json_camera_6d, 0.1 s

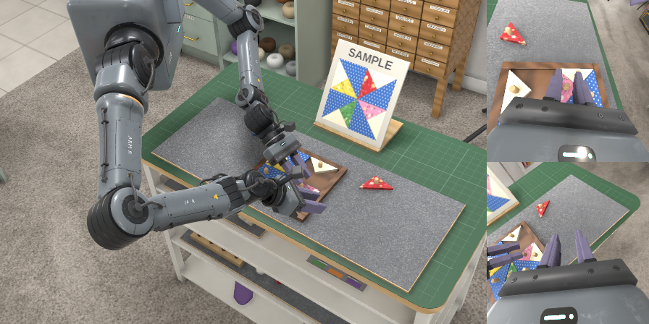R 183 102 1390, 81 21 54, 30 65 -70, 30. L 167 43 1574, 59 80 -9, -76 51 -42, 24. Base. Camera 1217, -9 -71 -70
{"right": {"position": [0.183, 0.102, 1.390], "rotation": [0.498, -0.729, -0.470, 0.300, 0.653, -0.695], "gripper": 0.030}, "left": {"position": [0.167, 0.043, 1.574], "rotation": [0.289, -0.314, -0.904, -0.756, 0.505, -0.417], "gripper": 0.024}, "base": [0.000, 0.000, 0.000]}

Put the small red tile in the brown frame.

{"right": {"position": [0.183, 0.102, 1.390], "rotation": [0.498, -0.729, -0.470, 0.299, 0.653, -0.696], "gripper": 0.030}, "left": {"position": [0.192, 0.032, 1.565], "rotation": [0.338, -0.352, -0.873, -0.668, 0.563, -0.486], "gripper": 0.030}, "base": [0.000, 0.000, 0.000]}
